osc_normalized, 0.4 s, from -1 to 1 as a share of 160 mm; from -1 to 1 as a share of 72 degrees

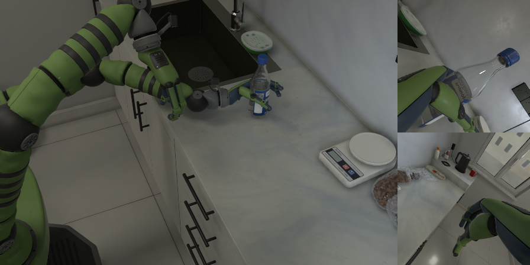R 557 -269 1186, 0 0 -100, 12 -99 0, 45, tips 15 11 146, 23 71 144, 6 71 144. L 971 -93 947, 64 -77 0, -77 -64 0, 81, tips 15 14 145, 23 -89 144, 6 -74 144. Camera 293 -1135 1945, 27 68 -68, 92 -38 -2

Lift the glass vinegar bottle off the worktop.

[-0.023, 0.041, -0.013, -0.001, 0.004, -0.141, 0.24, 0.000, 0.000, 0.000, 0.000, 0.000, 0.000, 0.000, 0.000, 0.000, -0.001, 0.003, -0.001, 0.000, 0.000, 0.000, -0.30, 0.000, 0.000, 0.000, 0.000, 0.000, 0.000, 0.000, 0.039, 0.000]
